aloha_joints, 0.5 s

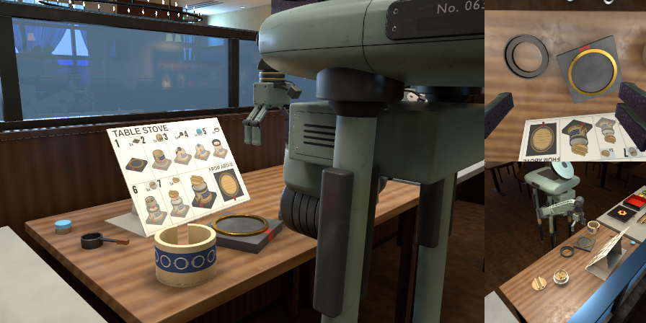R joints 92 108 -55 109 121 -115 29, 534 -211 240, 0 0 -100, 0 100 0, 120. Torso joints 550. Base. Camera -127 534 396, 70 -68 -21, -70 -72 0
[1.612, 1.877, -0.956, 1.896, 2.105, -2.010, 0.505, 1.00, 0.550, 0.000, 0.000, 0.000]

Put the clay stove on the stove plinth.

[1.612, 1.877, -0.956, 1.896, 2.105, -2.010, 0.505, 1.00, 0.550, 0.004, 0.006, 0.003]
